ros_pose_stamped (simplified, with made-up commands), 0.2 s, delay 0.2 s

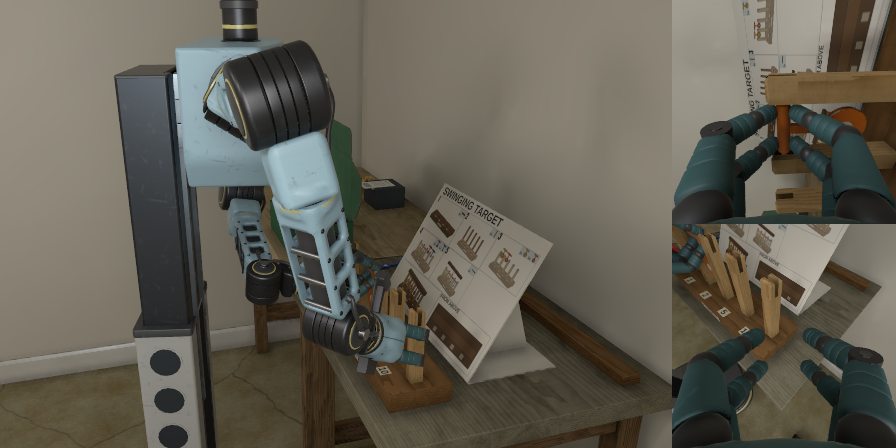R 298 -294 170, 49 67 -55, 84 -54 9, 35, tips 19 -26 131, 19 26 131, -19 25 131, -19 -25 131. L 286 9 162, 96 26 -4, -5 2 -100, 8, tips 18 11 130, 19 -13 130, -19 -12 131, -19 12 131. Base. Camera 145 -1137 669, 6 94 -33, 100 -6 0
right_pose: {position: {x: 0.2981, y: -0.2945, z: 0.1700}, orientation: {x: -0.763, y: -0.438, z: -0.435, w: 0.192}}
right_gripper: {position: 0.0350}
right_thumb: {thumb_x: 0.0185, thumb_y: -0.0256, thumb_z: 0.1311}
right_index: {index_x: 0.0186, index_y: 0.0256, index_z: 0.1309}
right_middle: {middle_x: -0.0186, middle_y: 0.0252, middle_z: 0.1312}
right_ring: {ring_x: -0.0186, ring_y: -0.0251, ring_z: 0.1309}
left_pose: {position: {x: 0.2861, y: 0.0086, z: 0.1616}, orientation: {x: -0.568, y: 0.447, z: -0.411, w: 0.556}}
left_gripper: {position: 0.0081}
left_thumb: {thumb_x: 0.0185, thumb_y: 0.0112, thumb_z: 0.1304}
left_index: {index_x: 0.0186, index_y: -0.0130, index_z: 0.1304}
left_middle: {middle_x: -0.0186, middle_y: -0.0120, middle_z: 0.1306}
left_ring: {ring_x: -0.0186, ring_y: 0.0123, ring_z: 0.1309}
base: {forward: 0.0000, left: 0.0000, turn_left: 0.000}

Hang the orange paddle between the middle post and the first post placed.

right_pose: {position: {x: 0.2983, y: -0.2946, z: 0.1699}, orientation: {x: -0.763, y: -0.438, z: -0.435, w: 0.192}}
right_gripper: {position: 0.0354}
right_thumb: {thumb_x: 0.0185, thumb_y: -0.0256, thumb_z: 0.1307}
right_index: {index_x: 0.0186, index_y: 0.0255, index_z: 0.1309}
right_middle: {middle_x: -0.0186, middle_y: 0.0259, middle_z: 0.1312}
right_ring: {ring_x: -0.0186, ring_y: -0.0258, ring_z: 0.1309}
left_pose: {position: {x: 0.2860, y: 0.0088, z: 0.1532}, orientation: {x: -0.569, y: 0.448, z: -0.411, w: 0.555}}
left_gripper: {position: 0.0000}
left_thumb: {thumb_x: 0.0185, thumb_y: 0.0097, thumb_z: 0.1294}
left_index: {index_x: 0.0186, index_y: -0.0085, index_z: 0.1289}
left_middle: {middle_x: -0.0186, middle_y: -0.0075, middle_z: 0.1292}
left_ring: {ring_x: -0.0186, ring_y: 0.0078, ring_z: 0.1294}
base: {forward: -0.0001, left: 0.0000, turn_left: 0.000}
